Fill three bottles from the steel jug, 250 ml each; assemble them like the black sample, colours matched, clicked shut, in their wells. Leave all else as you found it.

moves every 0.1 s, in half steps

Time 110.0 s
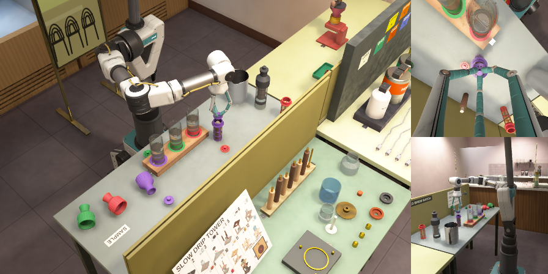C547 R515845609500600500554499584008t500490699i509505699m491506700e438778564

R499522501
R499530501
R501530501
R500522503
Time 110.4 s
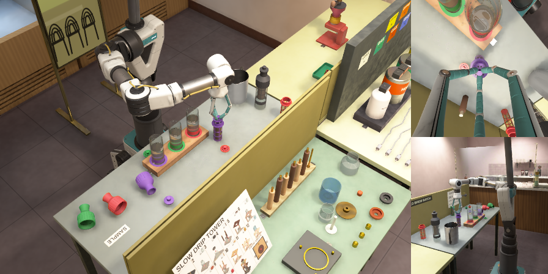C547 R515850608500600500554499584008t500490699i509505699m491506700e438781563

R500516503
R500512503
R500512503
R500514503
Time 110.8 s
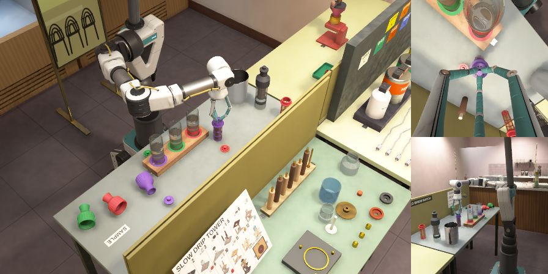C547 R515852608501600500554499584008t500490699i509505699m491506699e438782563

R500520503
R500526503
R500532503i483490493m518489492
hold
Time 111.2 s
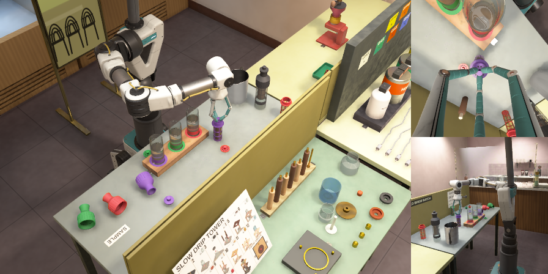C547 R515853609501600500554499584008t500490699i509505699m491506699e438782563

hold
hold
R499508501
R497486500
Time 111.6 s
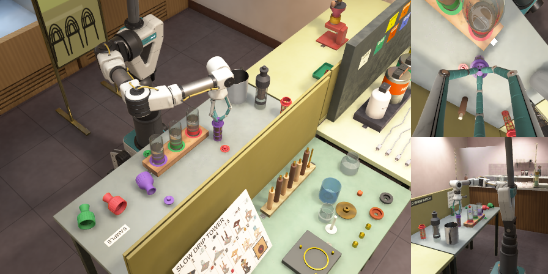C547 R515853608501600500554500584008t500490699i509505699m491506699e438782563

R494456494
R486426486500502500500e479460496
R470400470499506499500
R456396459500508500500
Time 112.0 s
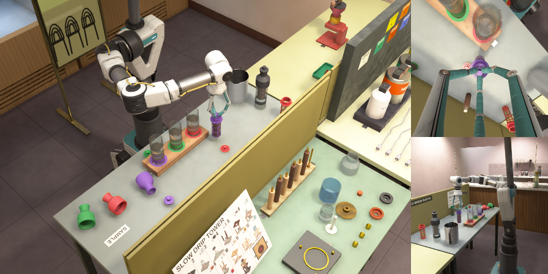C547 R512841605501600500556500583008t500490699i509505699m491506699e435777563

R444396446500510500500
R436400442500508500500
R429404440500508500500
R425410442499508501500e417466481
